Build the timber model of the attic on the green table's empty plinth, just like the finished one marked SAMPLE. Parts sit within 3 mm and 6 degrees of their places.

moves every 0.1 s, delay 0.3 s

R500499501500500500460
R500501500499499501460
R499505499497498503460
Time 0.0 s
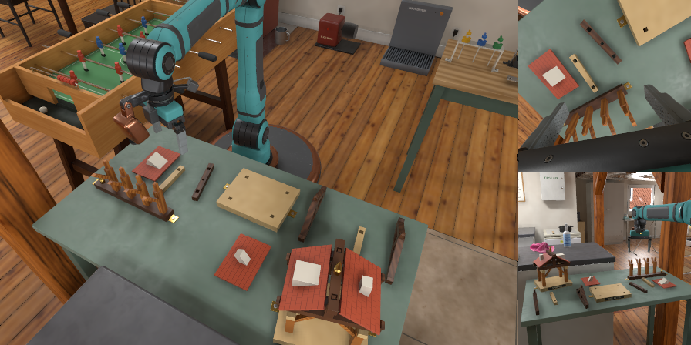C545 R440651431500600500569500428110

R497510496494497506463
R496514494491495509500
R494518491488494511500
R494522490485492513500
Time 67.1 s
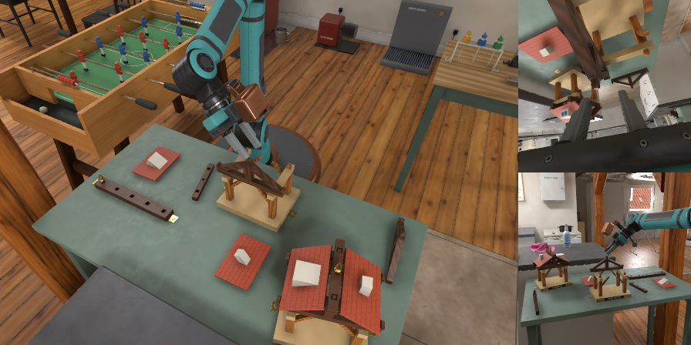C545 R497646413555571457562500579040

R562516481498525499500
R561516482498524499500
R558514483498523499500
R555513484498521500500
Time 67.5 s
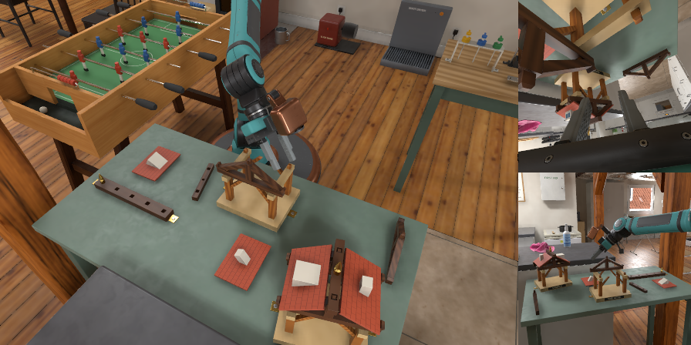C545 R517650406541571443581500558040

R553513485498520500500
R553512485498520499500
R553513485498521499500
R555514484498522499500
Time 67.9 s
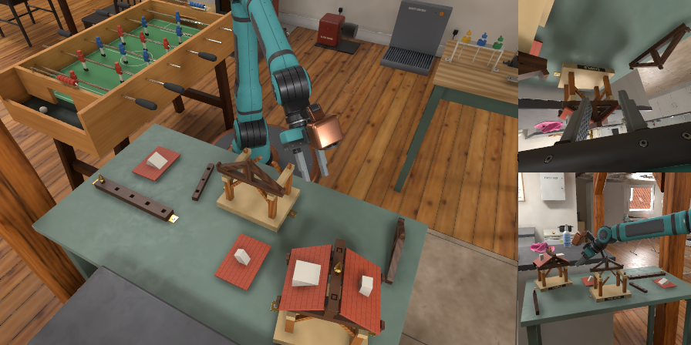C545 R536656400525570433594500534040

R558515483498523500500
R560516483498524500500
R561517483498525500500
R561517483498526500500
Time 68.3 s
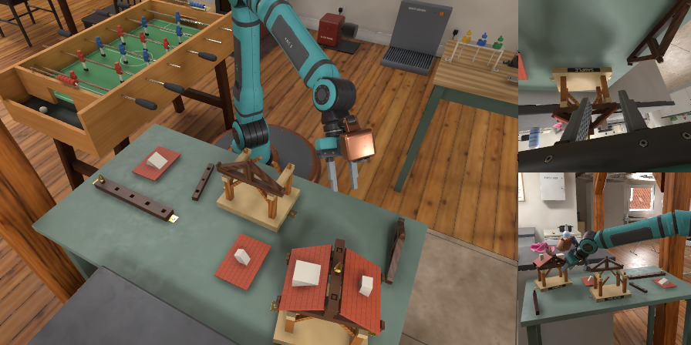C545 R554661394508569429599500512040

R560518483498525500500
R553520484498522500500
R544521485499518500500
R529519488499512500500
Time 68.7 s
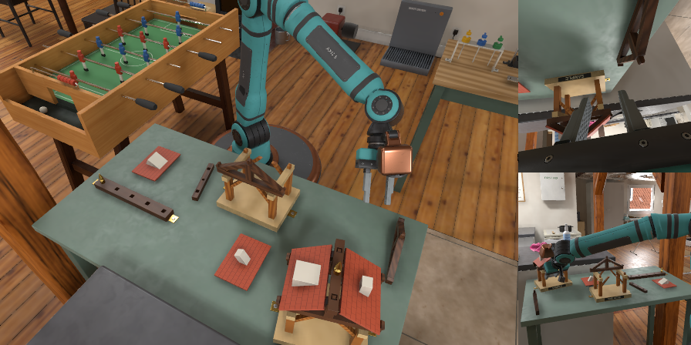C545 R573667388488568428599500484040

R516516491500507500500
R506510495
hold
hold
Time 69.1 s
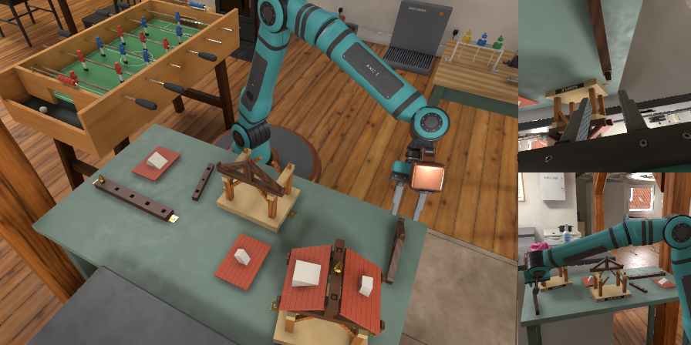C545 R589674383472568432593500463040

hold
hold
R498505499
R497512496
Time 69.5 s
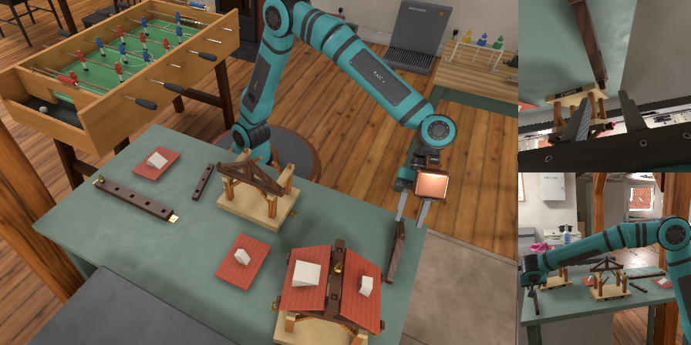C545 R591677381471568433592500460040

R495523492
R494529489
R493530489499501500500
R494527490
R496520493
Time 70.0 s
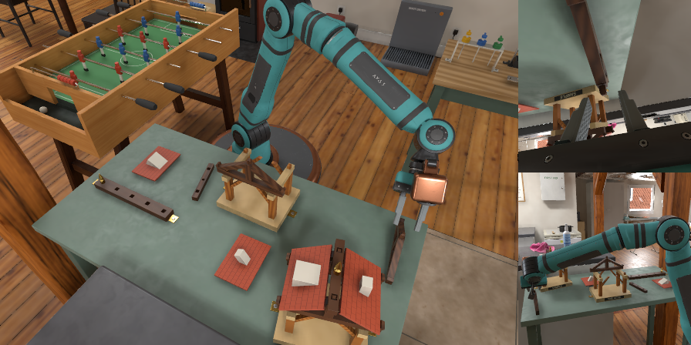C545 R590682379471568433592500460040

R498513496500500500500
R499506498
hold
hold
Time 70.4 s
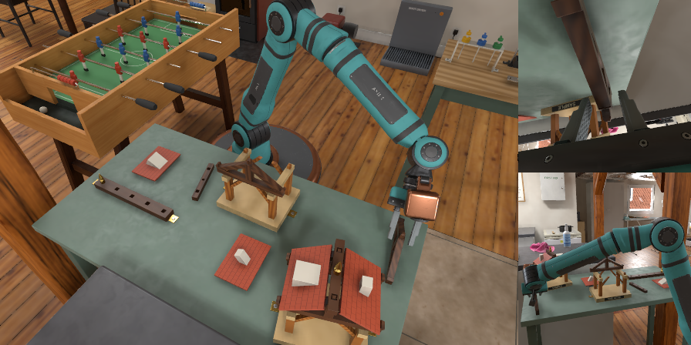C545 R588691376470567432591500459040

R500499501500500500460
hold
hold
hold
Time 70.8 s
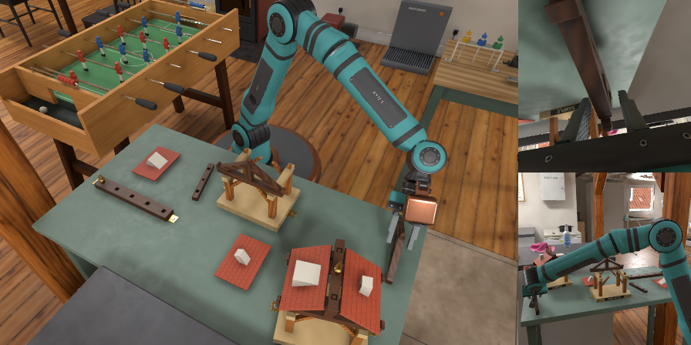C545 R588692375470567432591500460040

hold
hold
R500490502
R499481502500499500500
R494468505500495500500
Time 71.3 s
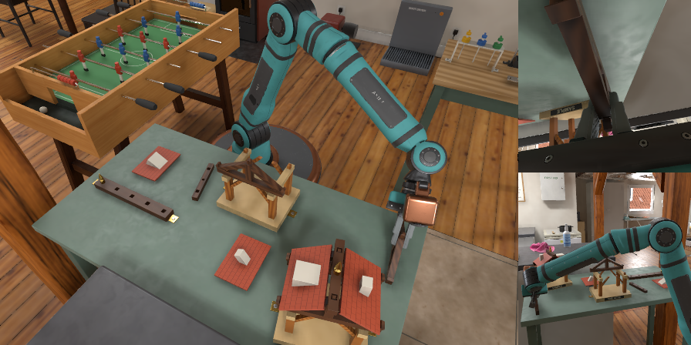C545 R588692375470567432591500460016

R488459510500490500500
R477456517499483500500
R467456524499478500500
R459461529500476500500
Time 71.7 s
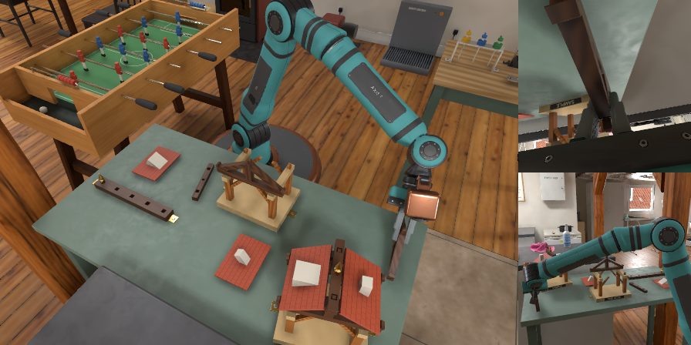C545 R587686376472568432593500462016

R455466532500475499500
R453471534500474499500
R452473535499474500500
R454475534499476500500
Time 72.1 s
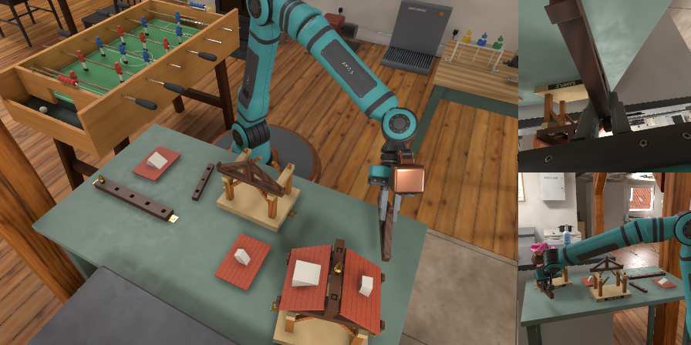C545 R576673383489567427599500485016

R456477533499477500500
R458480531500479500500
R460481530500479500500
R461481529500480500500
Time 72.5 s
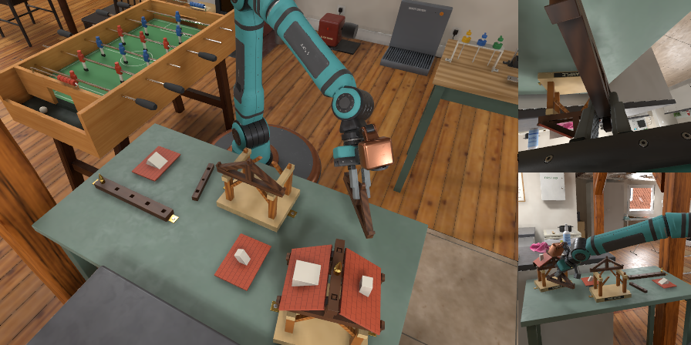C545 R559664395513567427599500517016

R461481530500480501500
R460480531500479500500
R458479533500477500500
R455478535500476500500
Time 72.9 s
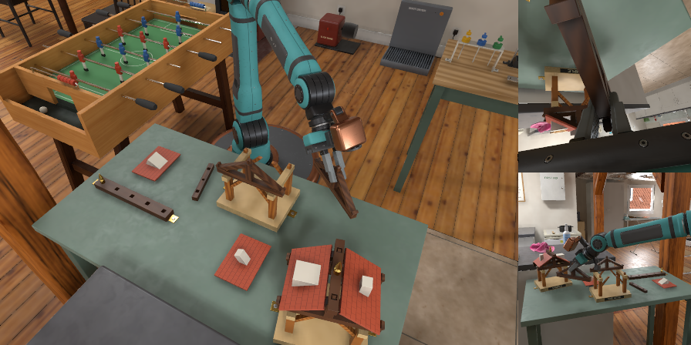C545 R547659403527567431593500537016

R453477538499475500500
R451478539499474500500
R450482540499474500500
R449487539500474500500
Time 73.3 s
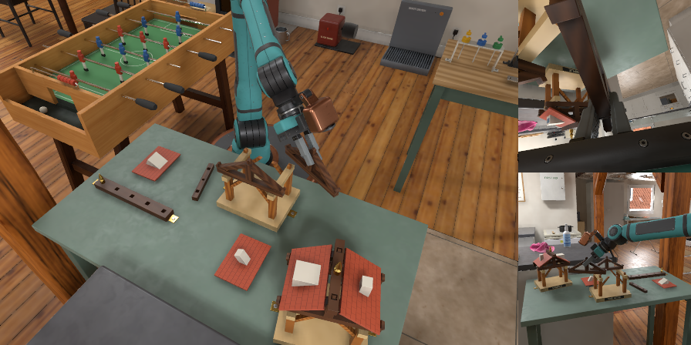C545 R532653414543568441581500559016

R454497535500477500500
R462508529501481500500
R474516521501487501500
R486519512501492501500
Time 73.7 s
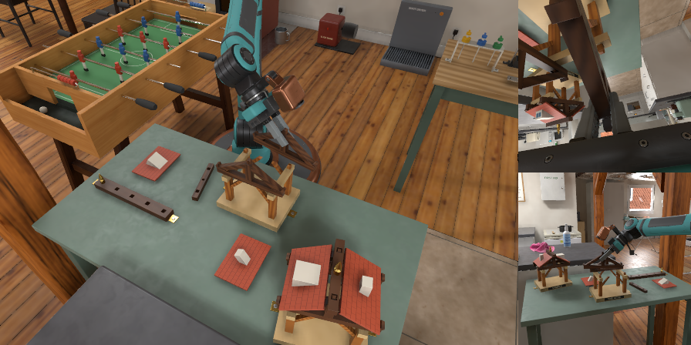C545 R516647426559567455561500579016

R495516506
hold
hold
hold
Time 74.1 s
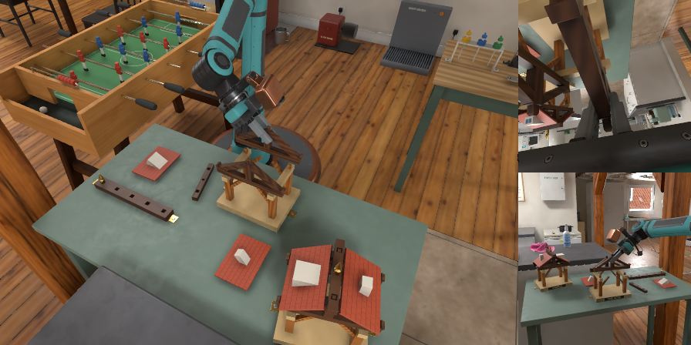C545 R507652433565567464549500587016

R500500501
hold
R500500501
R500504501
R500508501
R500513501
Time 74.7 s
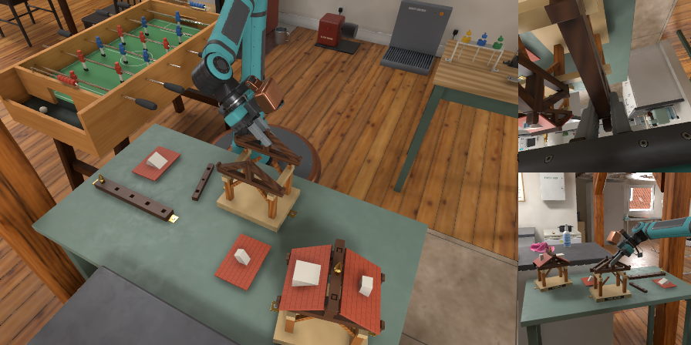C545 R507654433565567465548500588016

R501514501
R501513501
R500510501
hold
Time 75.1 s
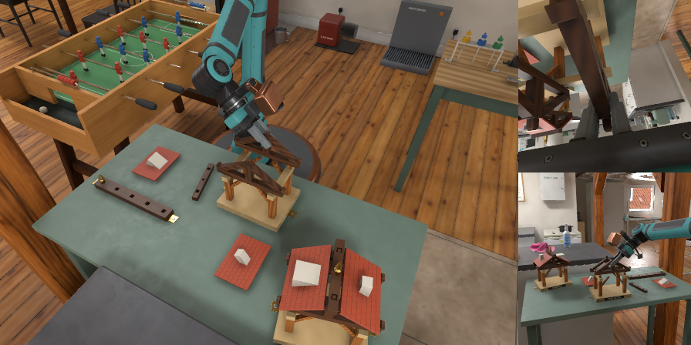C545 R507656433565567465548500588016

R500502501
hold
hold
R501501501500500500516
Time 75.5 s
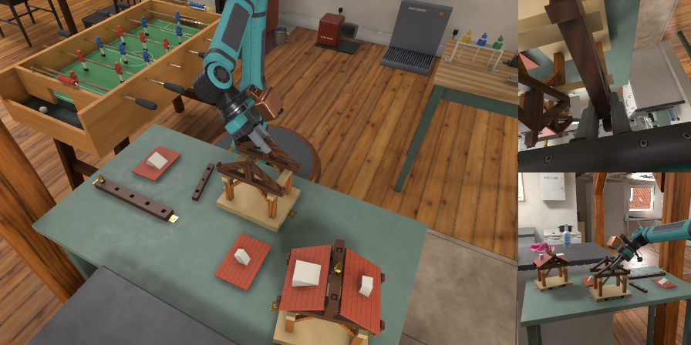C545 R507660433565567465548500588016

hold
hold
hold
R499497502
R495493504
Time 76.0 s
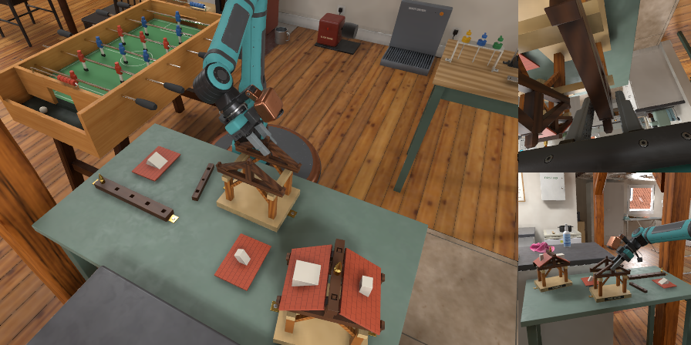C545 R507661433565567465548500588032

R489487507
R480479512
R473472515500501500510
R468472516500505500500
R467477515501510500500
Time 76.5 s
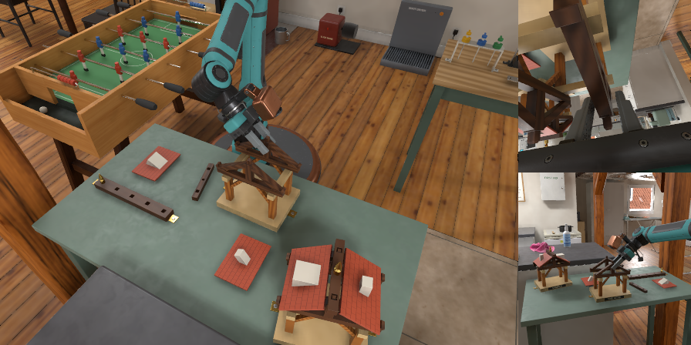C545 R506659434565567465548500588032

R465490512501516501500
R464502509501520501500
R463512507501523501500
R463517506501524502500
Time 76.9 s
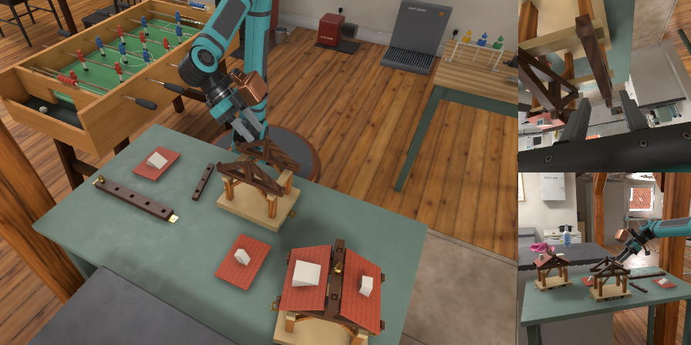C545 R495650439563567461554499584042

R463520505501525502500
R464521506501525502500
R465523505501525502500
R467525505501525502500
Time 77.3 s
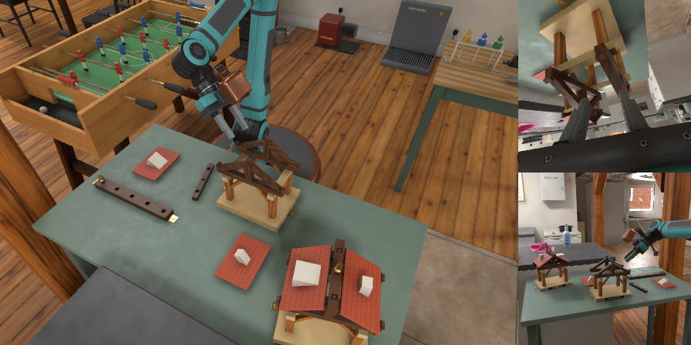C545 R484653441552568449571499571042

R469528505501525502500
R471530504501525501500
R474533504501526501500
R476534503501526501500
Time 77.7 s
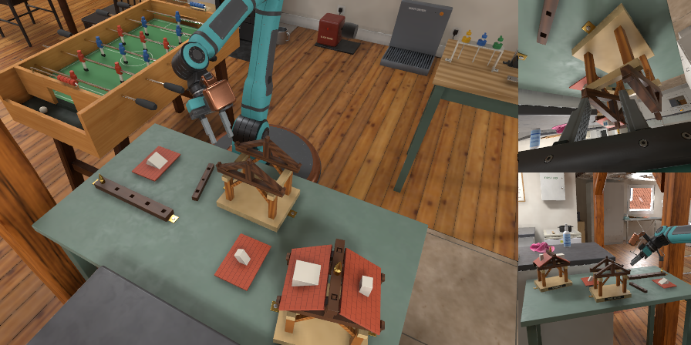C545 R472661442535570438587499548042

R480535503501525501500
R482537502501525501500
R485538501501525501500
R487537500502524501500
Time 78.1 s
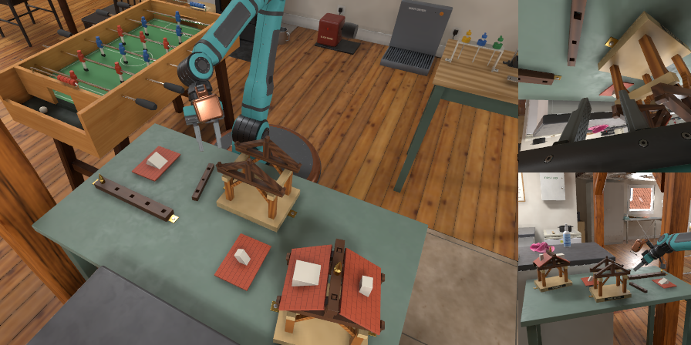C545 R463671443516571431598499522042

R491534500501522501500
R493529499501518501500
R496523498500513500500
R498517498500508500500
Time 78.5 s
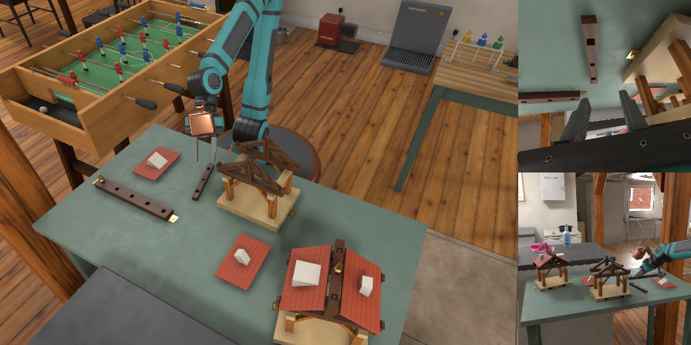C545 R457685444494572431600499490042

R499510499
R500505500
hold
hold
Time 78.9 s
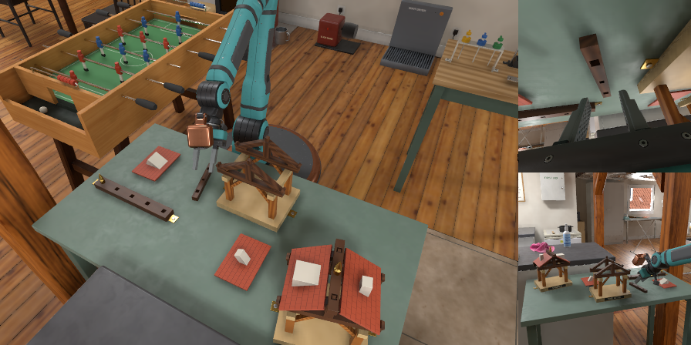C545 R455692443484573433597500477042

hold
R500505498
R500510496
R499516494500501500500
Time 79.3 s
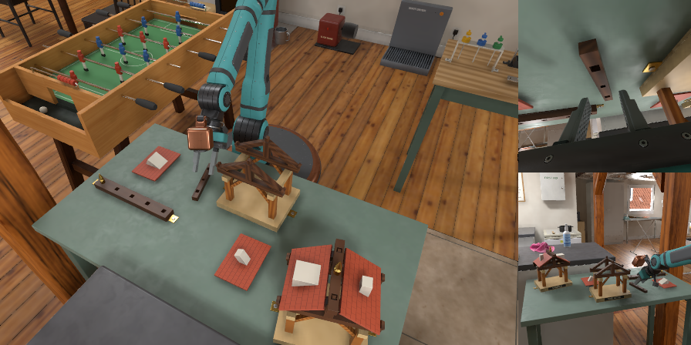C545 R455694443483573433597500475042

R499518494
R499515495
R500511496
R500506498
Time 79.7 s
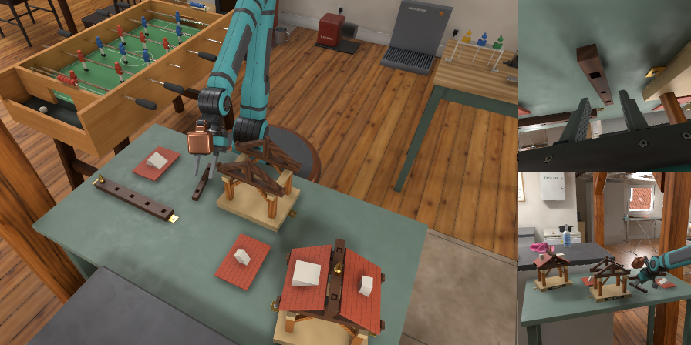C545 R455698441483573434597500475042

hold
hold
R501499501500500501460
R501499501500500501460
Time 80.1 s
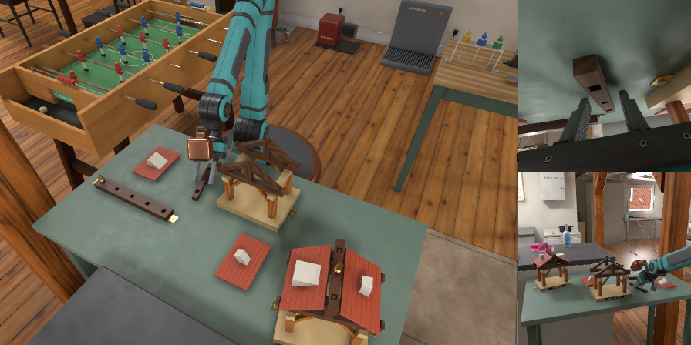C545 R454701440483573434597500474042

R501499501500500500460
R500499501500500500479
hold
hold
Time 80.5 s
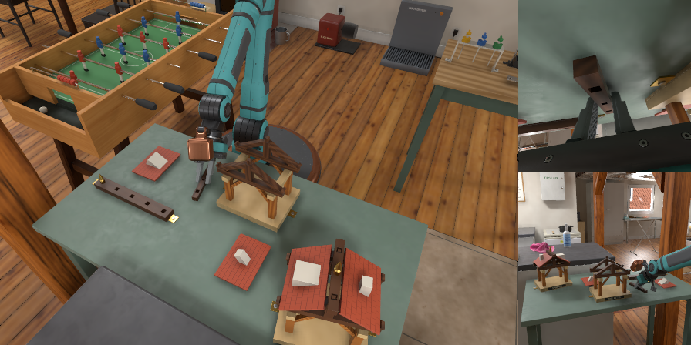C545 R455702440482573434597500475017

hold
R501499500
hold
hold
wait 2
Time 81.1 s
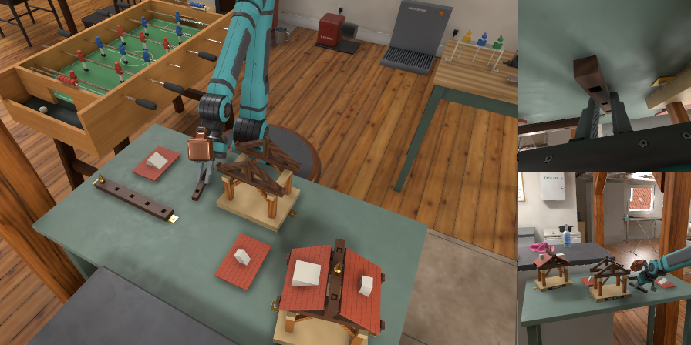C545 R454702440482573434597500475017

R501492501
R501483501
R501470501500501500500
R502458500500502500500
R505446498500504500500
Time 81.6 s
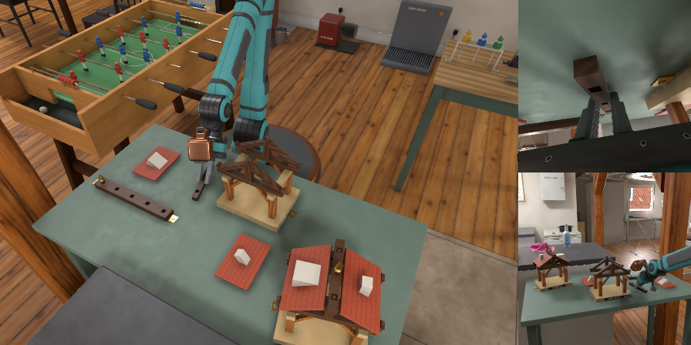C545 R454701440482573434597500475017

R510438496500505500500
R516434494500505500500
R521434492499506500500
R528437489499506500500
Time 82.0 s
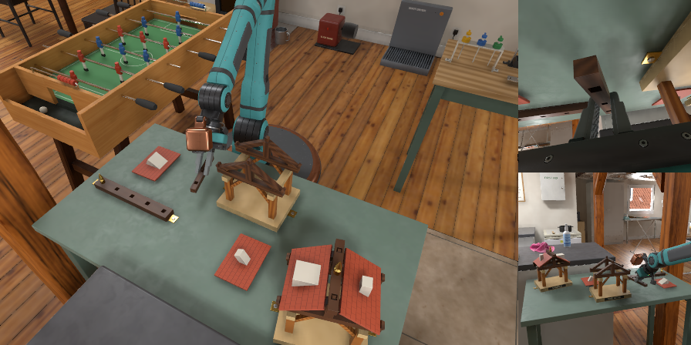C545 R455687439481573434596500472017

R534441487499506500500
R541447483500506500500
R547453481500506500500
R552458479500506500500
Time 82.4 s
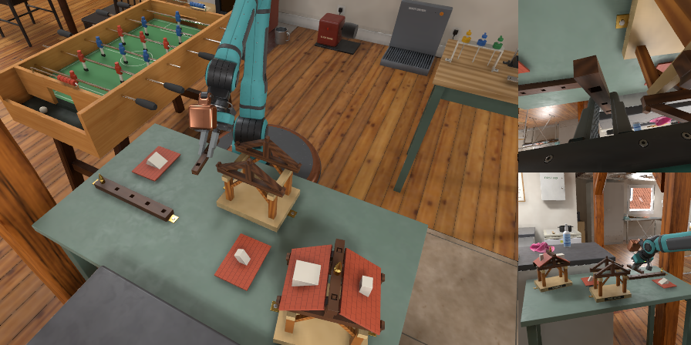C545 R461668437477573435594500466017

R554463478500506500500
R554467478500505500500
R551472479499505500500
R544482482499504500500
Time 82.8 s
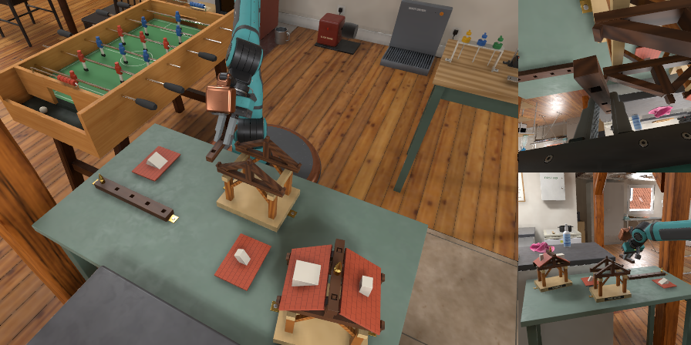C545 R475652431472573437592500460017

R535491487499503499500
R522502492500502499500
R511508497
R504509499
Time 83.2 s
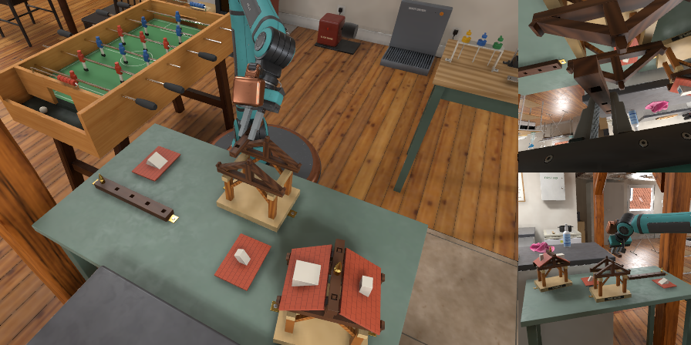C545 R492643424468573439589500454017

hold
hold
hold
hold
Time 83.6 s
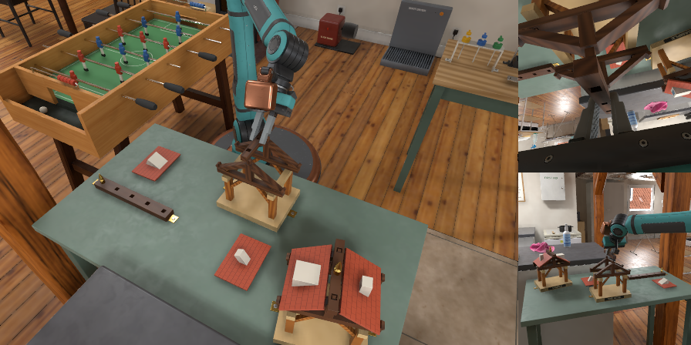C545 R497645422468573440588500453017

R501503502500500501500
R501508502
R501513502
R500514501
R500513501
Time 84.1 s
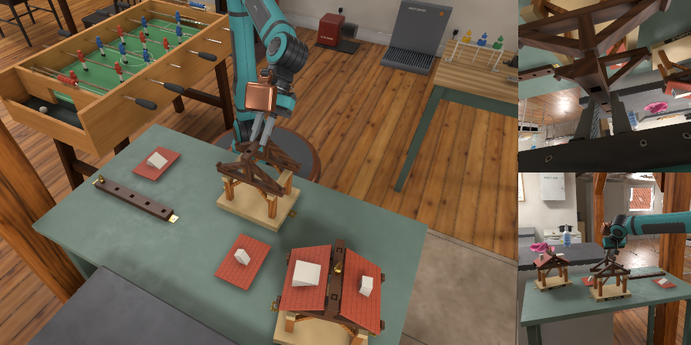C545 R498645422468573440588500453017

R500511501
hold
hold
hold
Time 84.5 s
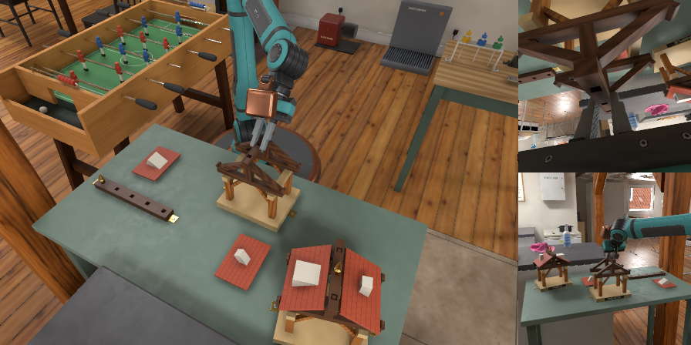C545 R498650422467573440588500453017

hold
R501500501500500500517
hold
hold
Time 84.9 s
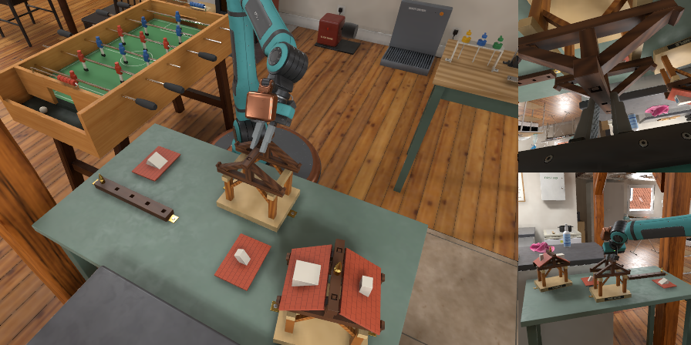C545 R498652422467573440588500453017

hold
R500495501
R500489501
R500479501
R500471500500498500500
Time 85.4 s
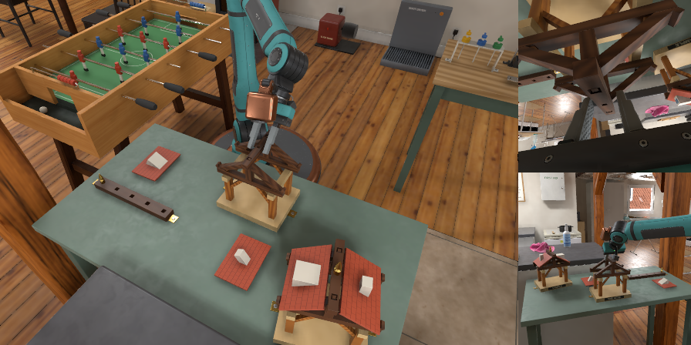C545 R498652422467573440588500453034

R498470494500495501512
R496478486499491501500
R493489477499486500500
R491498470499481500500
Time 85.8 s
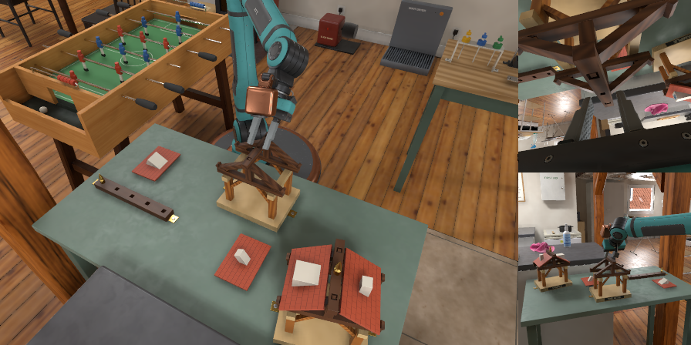C545 R498647422468573440588500453034

R490504466499478500500
R490507464499476500500
R489509463498476500500
R489509464498476500500
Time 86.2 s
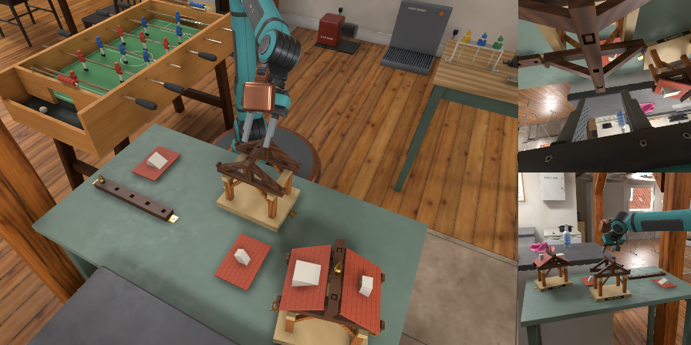C545 R496642415476573436594501466046

R488509464498476500500
R489509464498476500500
R489511465498476500500
R490514467498476500500
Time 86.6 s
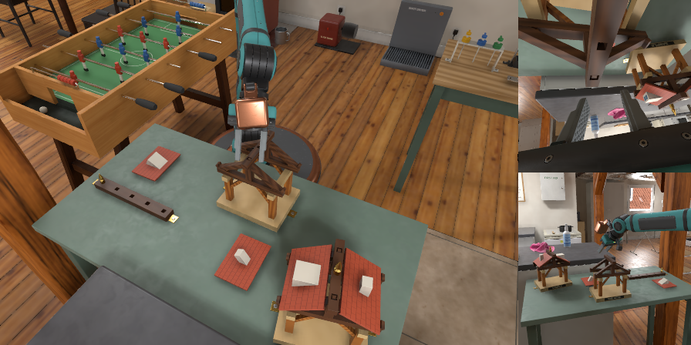C545 R492645403494572431600500492046

R490517468498476500500
R491520470498476499500
R492523472498475499500
R493525475498475499500
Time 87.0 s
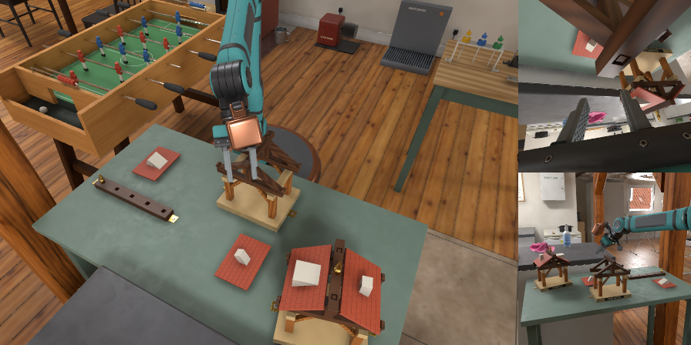C545 R489649391513571431598500519046

R494528477499475499500
R495531481499476499500
R497533484499476499500
R498534487499476499500
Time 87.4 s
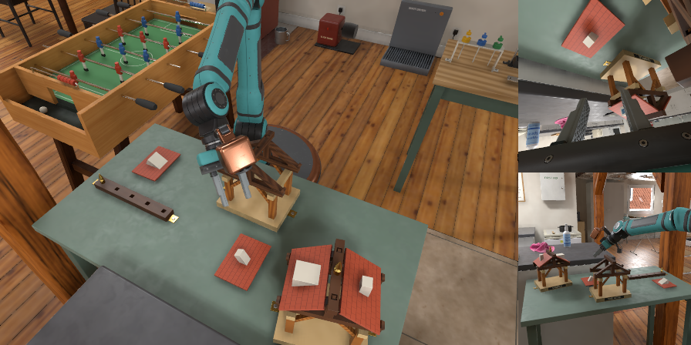C545 R486657381532570437589500546046

R499536490499476499500
R500537492499476499500
R501536495499478499500
R502532497499480499500
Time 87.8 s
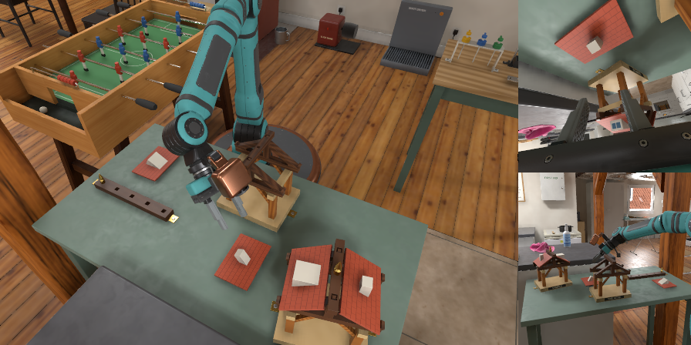C545 R485668375549569447573500568046

R503527499500484500500
R503522500500489500500
R503515500
R502508501
